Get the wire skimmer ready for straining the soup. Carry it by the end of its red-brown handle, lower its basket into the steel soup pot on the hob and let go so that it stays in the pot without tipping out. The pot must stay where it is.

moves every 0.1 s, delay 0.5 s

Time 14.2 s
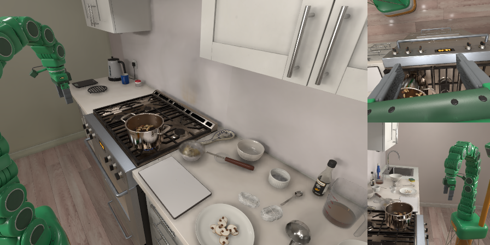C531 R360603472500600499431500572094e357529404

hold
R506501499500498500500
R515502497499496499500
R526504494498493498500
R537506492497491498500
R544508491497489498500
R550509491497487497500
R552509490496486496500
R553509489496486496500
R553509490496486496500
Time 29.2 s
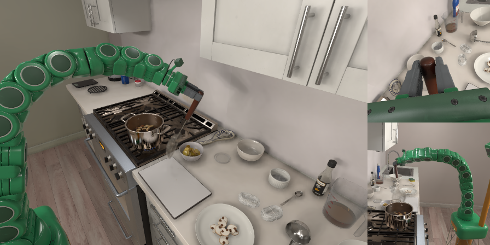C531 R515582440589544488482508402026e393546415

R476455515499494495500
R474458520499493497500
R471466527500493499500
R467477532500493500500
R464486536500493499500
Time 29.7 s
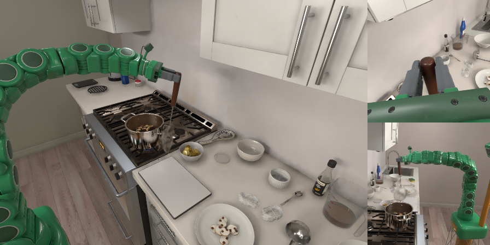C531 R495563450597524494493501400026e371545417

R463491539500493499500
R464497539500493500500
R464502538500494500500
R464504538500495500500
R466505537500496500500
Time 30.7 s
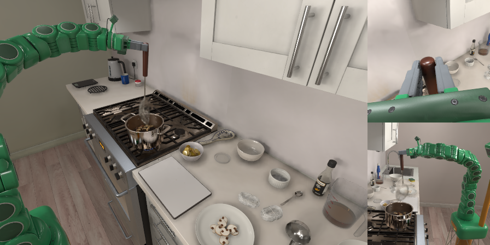C531 R458545486596521516517500401026e353542421

hold
hold
hold
R498505500
R496512500
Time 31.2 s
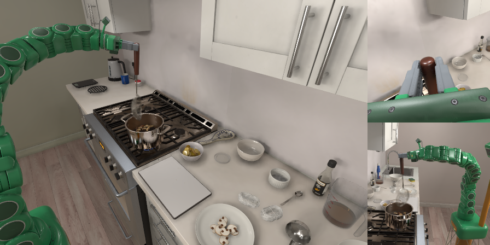C531 R448547496596521519519500402026e350545425

R491522500
R486531499
R478534498
R470533498
R465532498498500503500
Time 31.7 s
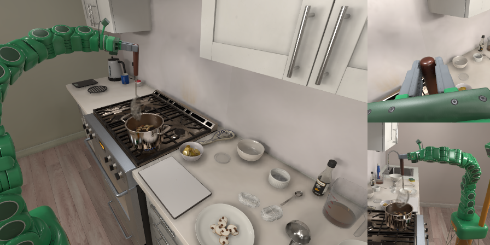C531 R448549497596521519520500402026e350545425

R462528499497500504500
R459525498496501506500
R458523498496501509500
R457522499496501511500
R456522498496502512500
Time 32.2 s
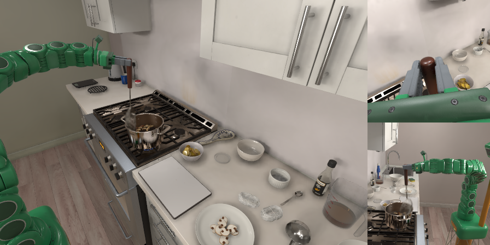C531 R434567496596521520520500402026e333555424

R457524498495502513500
R459527498495502514500
R462531499495502514500
R466535500495502514500
R474538499495503514500
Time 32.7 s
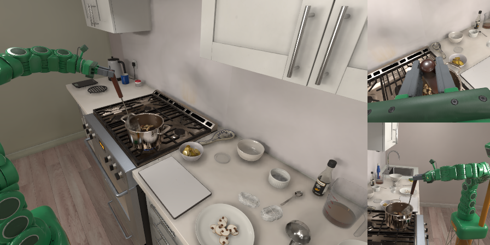C531 R410580495592536516519495402027e322555421

R481539500496503512500
R489540500497503510500
R496539500497503508500
R500535500497502506500
R502531500498502505500
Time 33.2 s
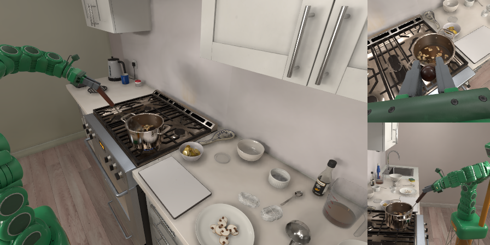C531 R391598494581558508517491402027e319553422

R503526500
R503521500499501503500
R503515499
R503510499499501502500
hold
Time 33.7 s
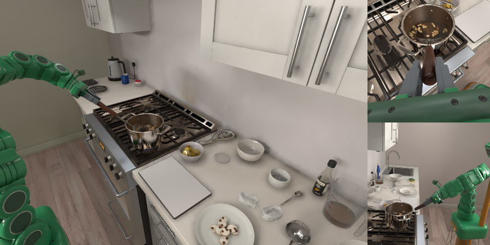C531 R389619494574568501513487402027e322558428

hold
hold
R499501500500500502520
R499500500500500502540
R496495500500500501540
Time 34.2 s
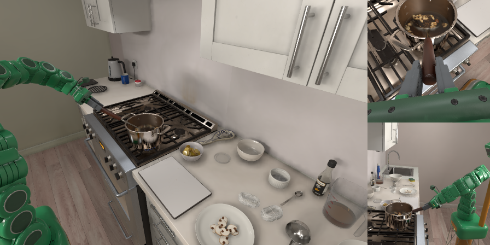C531 R390626494572569500513487402026e323560430

R491489500500500500540
R484479500500500500529
R479470500
R480466500
R485467500
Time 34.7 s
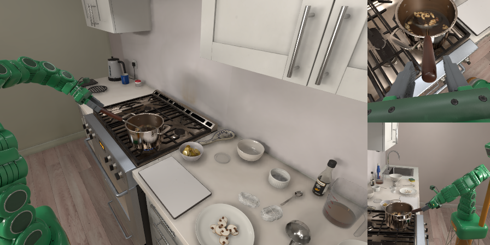C531 R389625494571570500513487402065e323559430

R491476500
R495485500
R498493500
hold
hold
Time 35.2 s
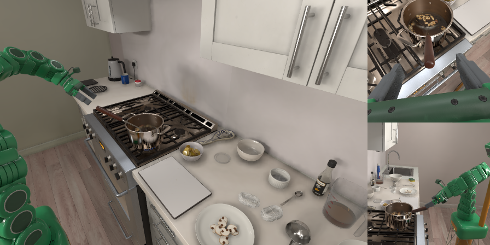C531 R380610494571570500513487402094e320553427

hold
hold
hold
hold
hold
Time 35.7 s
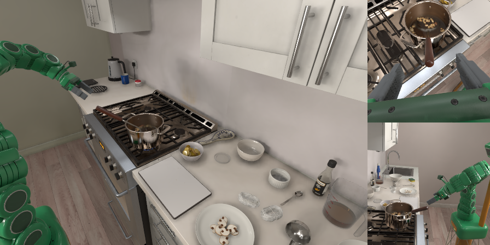C531 R378606494571570500513487402094e320552426

hold
hold
hold
hold
hold
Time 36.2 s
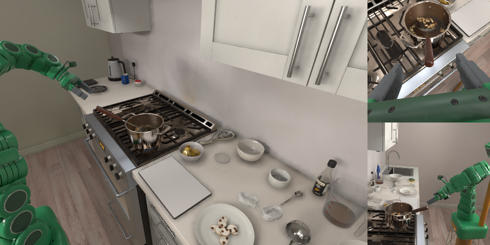C531 R378606494571570500513487402094e320552426

hold
hold
hold
hold
hold
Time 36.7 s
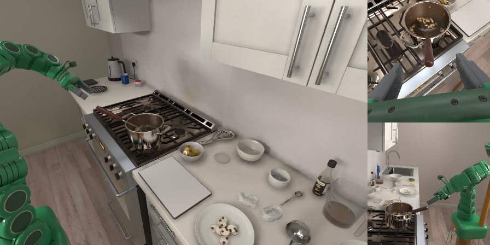C531 R378606494571570500513487402094e320552426

hold
hold
hold
hold
hold
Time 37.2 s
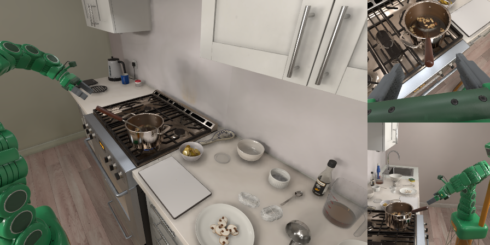C531 R378606494571570500513487402094e320552426

done
